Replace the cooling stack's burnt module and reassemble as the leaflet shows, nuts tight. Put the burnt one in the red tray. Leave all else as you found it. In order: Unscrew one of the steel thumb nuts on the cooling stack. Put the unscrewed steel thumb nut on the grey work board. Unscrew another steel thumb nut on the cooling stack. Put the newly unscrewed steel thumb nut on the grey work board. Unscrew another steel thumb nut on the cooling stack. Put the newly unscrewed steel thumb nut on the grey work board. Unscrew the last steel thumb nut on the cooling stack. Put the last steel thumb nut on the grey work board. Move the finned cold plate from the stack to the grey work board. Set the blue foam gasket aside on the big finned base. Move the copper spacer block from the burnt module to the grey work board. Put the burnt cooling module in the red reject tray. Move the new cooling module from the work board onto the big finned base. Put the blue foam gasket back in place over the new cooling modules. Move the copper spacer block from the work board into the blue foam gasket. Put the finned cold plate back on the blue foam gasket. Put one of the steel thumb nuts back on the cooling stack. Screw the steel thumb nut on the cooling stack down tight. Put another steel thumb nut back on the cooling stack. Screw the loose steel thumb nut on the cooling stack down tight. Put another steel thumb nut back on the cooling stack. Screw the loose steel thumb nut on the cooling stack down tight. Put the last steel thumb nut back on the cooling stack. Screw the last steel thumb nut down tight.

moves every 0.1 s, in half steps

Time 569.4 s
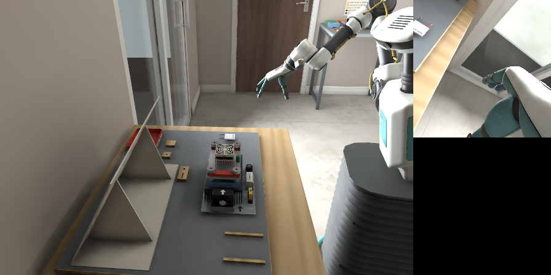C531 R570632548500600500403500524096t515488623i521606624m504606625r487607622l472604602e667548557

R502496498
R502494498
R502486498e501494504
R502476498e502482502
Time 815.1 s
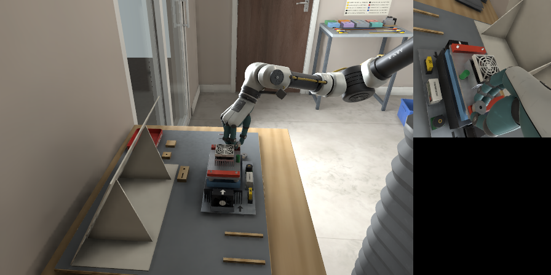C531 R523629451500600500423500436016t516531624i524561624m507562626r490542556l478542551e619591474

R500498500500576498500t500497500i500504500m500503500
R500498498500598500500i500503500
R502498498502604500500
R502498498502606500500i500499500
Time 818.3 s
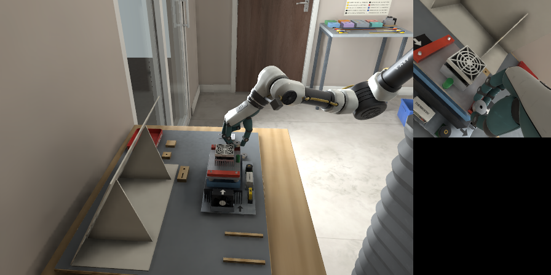C531 R523629450501600501401501489015t516531624i524561625m506562625r490541558l479541552e624601463

R500496500498398500500r499501498l500501499
R500496500498412500500
R500494498496446501500
Rr500502499l500500499
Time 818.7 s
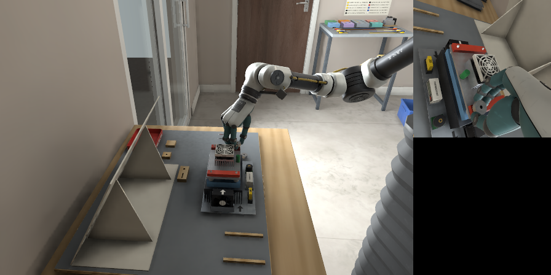C531 R523629451500600500425500434015t516531624i524561625m506562625r490542556l478542551e619591474

hold
hold
R500496498500502500500t499509498i499497499m500496498
R500496498500510500500t500502500i500499500m500499500r500499500
R500496498502542500500t500499500i500501500m500501500
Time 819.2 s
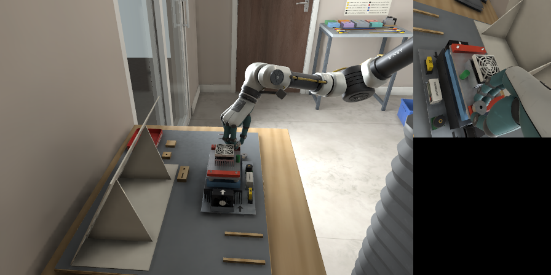C531 R523629451500600500423500436016t515531624i524561625m506562625r490543556l478542551e619591474

R500498500502576500500t500498500i500503500m500503500
R502498498500596500500
R502498498500604500500
R502498498502608500500
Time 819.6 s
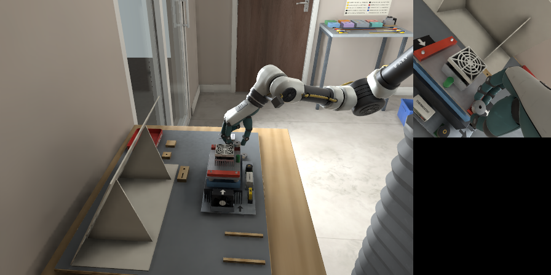C531 R523629451500600499400500493021t515529624i524564625m506565625r490542556l478542551e624601463

R500498498502608500500
R499498496502608500500i500501500m500501500r500500501l500500501
R499498496502608498500r500500503
R502498498502608498500r500499503l501498505
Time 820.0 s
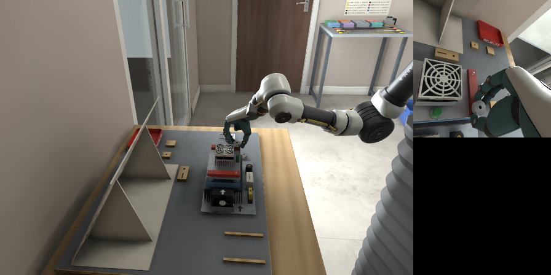C531 R523629451500600499424501564022t515528624i524565625m506566625r490542557l478542551e618608438

R502498498504606497500
R502498498504606497500r500500502
R502498498502604498500r500500502
R502496498502572500500l500500502
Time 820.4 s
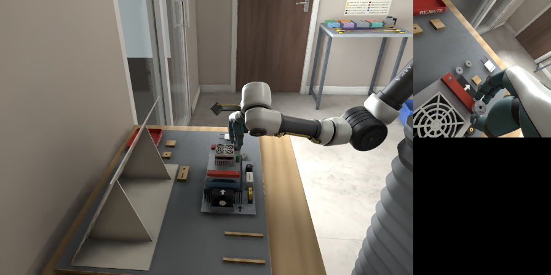C531 R523629451500600499480501598022t515528624i524565625m506566625r490541560l479540555e603603425

R502496498502532500500r500500502
Rr500500502l500500502
Rt500499500i500501500r500500502
Rr500500502l500500501
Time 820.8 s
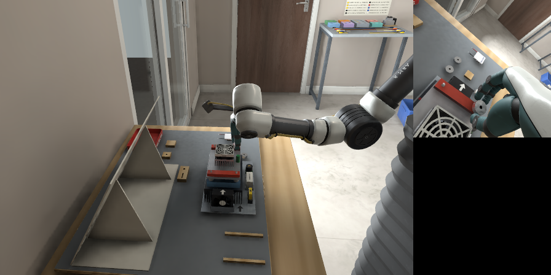C531 R523629451500600500503500600022t515528624i524565625m506566625r490541562l478540557e600601423

Rr500500502l501500501
R502496498t500505500i500496500m500495500r500499503l501499502
R502496498500496500500
Ri500496500m500495500l500500501
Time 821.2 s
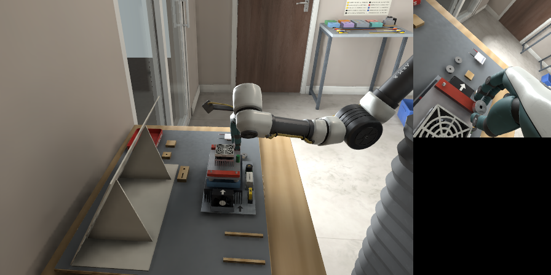C531 R523629450500600500502500600018t515530625i524563625m506563626r490540566l479539560e600601423

R504496499500496500500t500501499i500501500m500499499
R504496499500480500500t500507498i499498499m500497498r500500499l500501499
R504496499500442500500t501512496i499495498m500494497r500500497l500500497
R504496499500410500500t501515495i499494498m500493497l501500497
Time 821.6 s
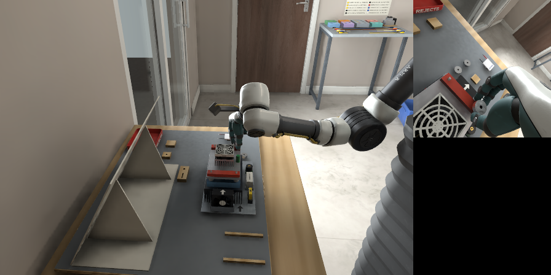C531 R523629450501600500475500597016t516531624i523563625m506562625r490540564l479539558e604604425

R504494499500396500500t501514496r500500497
R502494500500394500500t500514496m500494498r500500497l501501497
R500494500498394502500t499513496i499494498
R500492500498394502500r500500497
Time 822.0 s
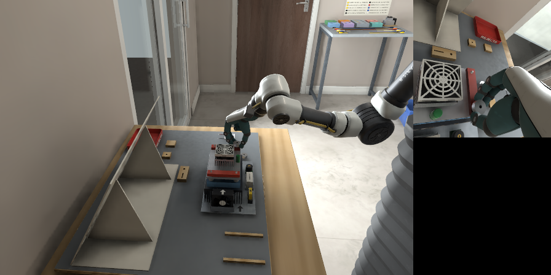C531 R523629451501600500415501553016t517531624i523563625m506561625r490540561l479540555e618608439

R500492500498394502500r500500497l500500498
R500492498498394500500
R500492498498394500500
R502492498498396500500t498513496r499501498l500501498
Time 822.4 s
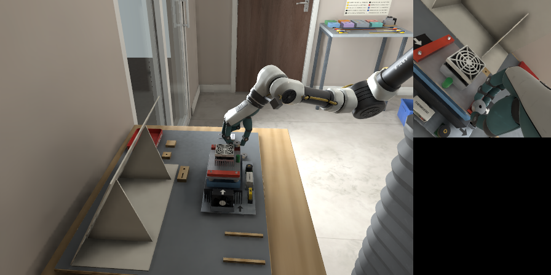C531 R523629451501600501401501488016t516532624i523563625m506561625r491540558l479540553e624600463

R502492498498400500500
R499490496496410501500
R499490496496446503500r500501499l500501499
hold
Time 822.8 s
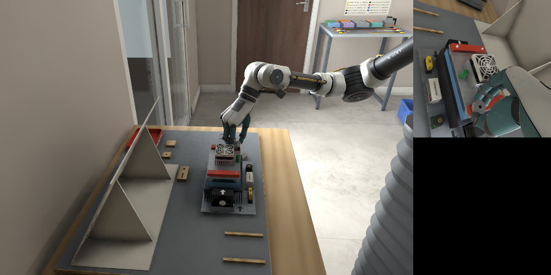C531 R523629451500600500425500434015t515532624i523563625m506561625r490541556l478542551e619591474

hold
R502496498500500500500r500502499
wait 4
R502496498
hold
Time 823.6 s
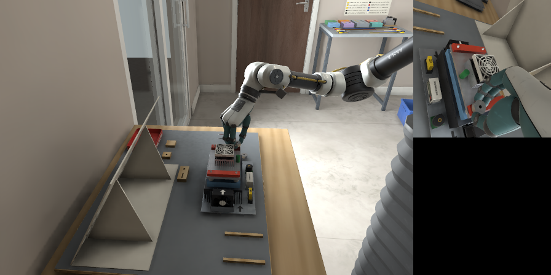C531 R523629451500600500425500434015t515532624i523563625m506562625r490543555l478542551e619591474

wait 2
R502494498500502500500t501508498i500496499m500496498
R501492496500510500500t500502500i500499500m500499500
R501492496500542500500t500498500i500502500m500502500
R502494498500576500500t500498500m500502500
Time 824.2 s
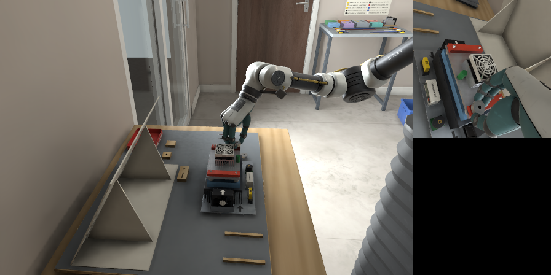C531 R523628451500600500417500444018t514530624i524563625m506562625r490543555l478542551e620592473

R502498498500596500500i500502500
R501498496502604500500i500499500
R501500496502606500500
R500500498502608500500
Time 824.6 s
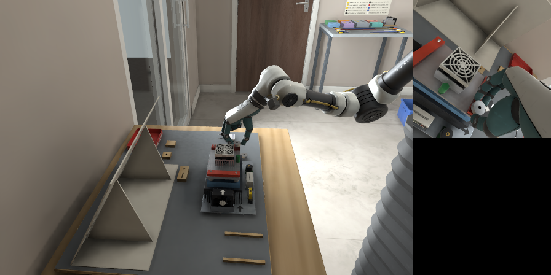C531 R523628450500600499401500511020t514529624i524564625m506564625r490543555l478542551e623604457

R500500500502610500500
R502500498502608500500
R502500498504608497500
R502500498504606497500
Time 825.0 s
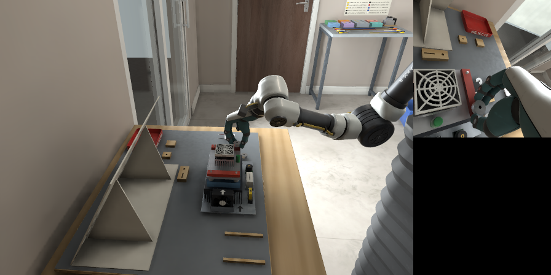C531 R523629451500600499437501578020t514529624i524563625m506564625r490543555l478542551e615608433

R502498498502606498500
R502498498502606500500
R502496498504574499500
R504496497504532497500
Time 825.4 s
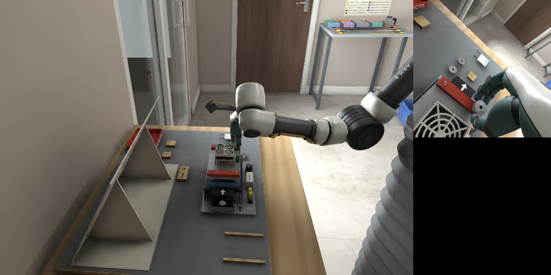C531 R523629451499600500500500600020t514529624i524563625m506564625r490543555l478542551e601602423

hold
R504496499500500500500
Rt501503500i500502501m500496500r500497507l501498506
R502498498500498500500t501505500r500497511l501497509
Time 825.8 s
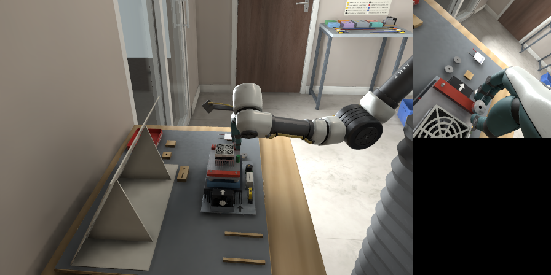C531 R523629451500600500503500600020t514529624i524564625m506564625r490543556l478542551e600601423

R502498498500496500500m500496500
R502496498500494500500t500503499i500498499m500499499r500500504
R502496500500492500500t501507498i500496499m500496498r500501499l500501499
R502498500500464500500t501512496i499494498m499494497r500500497l501500497
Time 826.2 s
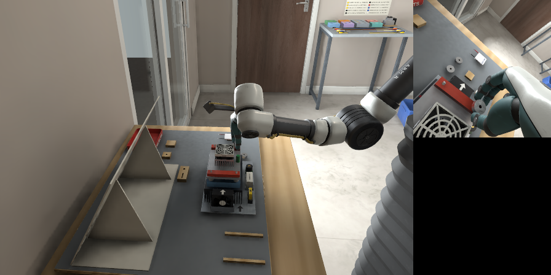C531 R523629450500600500500500600018t515531624i524564625m507562626r490540566l479539560e601602423

R502496500498424500500r500500497
R502496500498400500500t501513496i499495498m500493497r500500497l501500497
R502494500500394502500t500511497i500496499m500494498r500500497
R502494500500396502500t500512497i500495499r500500497l500500498
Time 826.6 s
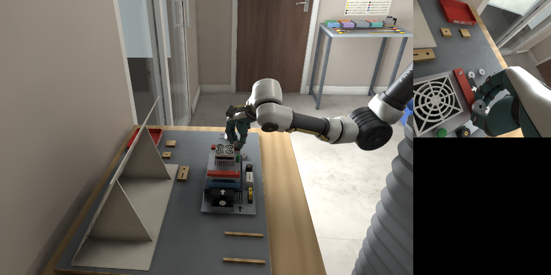C531 R523629451501600500440501580015t516532624i524563625m506561625r490540561l479539556e614607432

R500494500500394502500t500513496r500500497l500500498
R500494498498394502500t499513496i499494499l500500498
R500494498498394500500i499495499r500501497l500501498
R500492498498394500500l500501498
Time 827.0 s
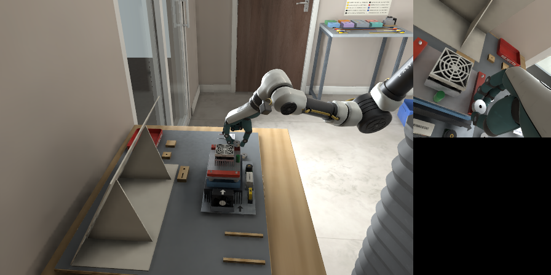C531 R523629451501600501401501517015t515532624i524562625m506561625r490540558l479540553e623605454

R502494498498394500500
R502494498498398500500
R500494498498402500500m500493497r499501499l500501499
R500494498496426501500
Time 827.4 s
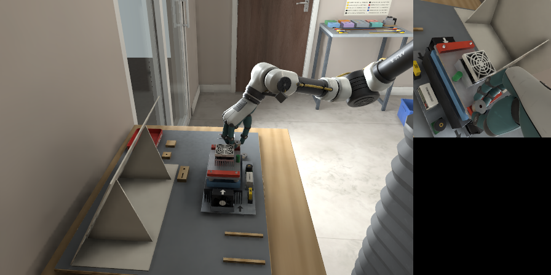C531 R523629451500600501416501446015t515532624i524562625m506561625r490541557l479541552e621593472

R500494498496464501500
hold
Rt500510497m500494497r500501499
Rt500508498i499497499m500495498
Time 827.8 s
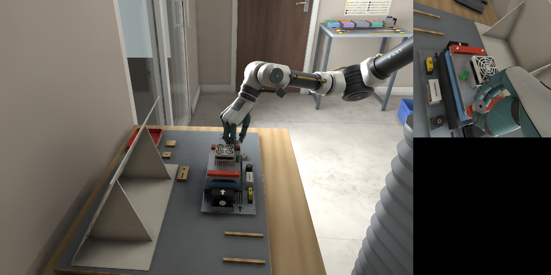C531 R523628451500600500425500433015t515532624i524562625m506561625r490542556l478541551e619590474

hold
hold
R502498500
R502498500
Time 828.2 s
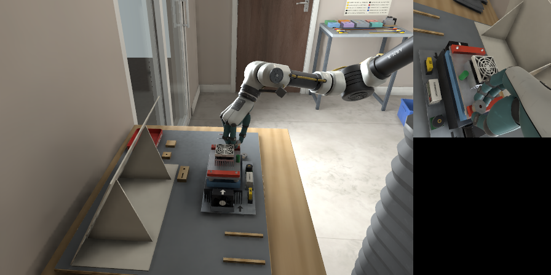C531 R523628451500600500425500434015t515532624i524563625m506561625r490543556l478541551e619590474

R502498500
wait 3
R502494498
R502490498
R502488498
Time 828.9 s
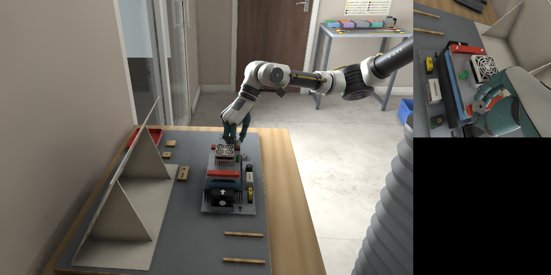C531 R523628451500600500425500434015t515532624i524563625m506561625r490543556l478541551e619590475

R500490498
hold
R502496498
hold
R502496498
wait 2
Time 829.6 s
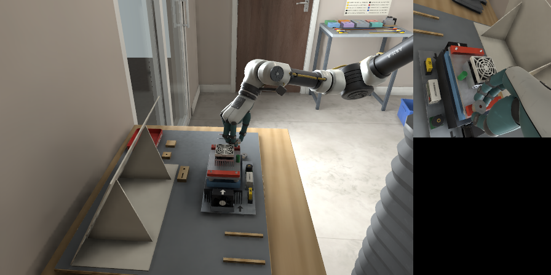C531 R523627451500600500425500434015t515532624i524563625m506561625r490543556l478541551e618590475

hold
R501496496
hold
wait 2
R502492498500506500500
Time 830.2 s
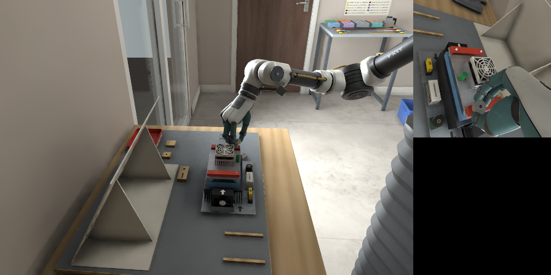C531 R523627451500600500425500434015t515532624i524563625m506561625r490543556l478541551e618590475

R502486498500516500500
R502482500500524500500
R503482504502530500500
R502482508502534500500
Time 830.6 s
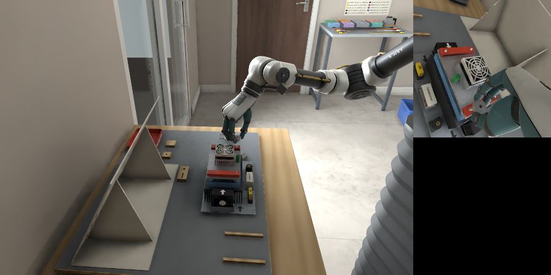C531 R523624451500600500414500449015t515532624i524563625m506561625r490543556l478541551e620590476

R502482512500536500500
R504488520500532500500
R506494531500528500500
R510504549500528500500
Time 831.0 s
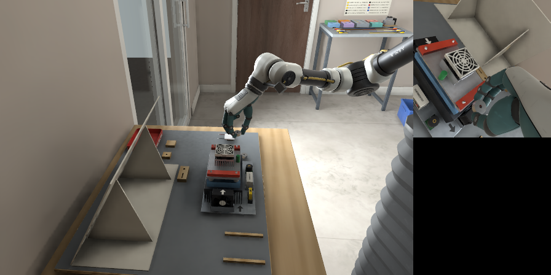C531 R524622457500600499405500470015t515532624i524563625m506561625r490543556l478541551e624589479

R513508565500530500500
R515514576502534500500
R516518580502536500500t499508498i499496499m501495498
R518532580500534500500
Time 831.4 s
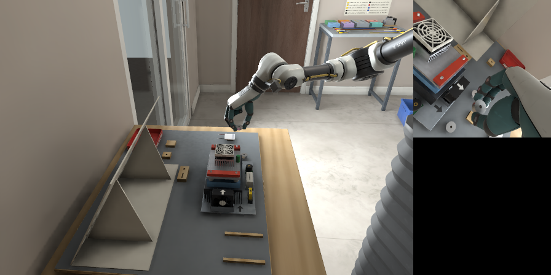C531 R527626473500600500400500494015t514532624i524563625m506561625r490543556l478541551e630580488

R521548573500532500500
R521570555502524500500
R521584535502514502500t500510497
R520588516502508502500
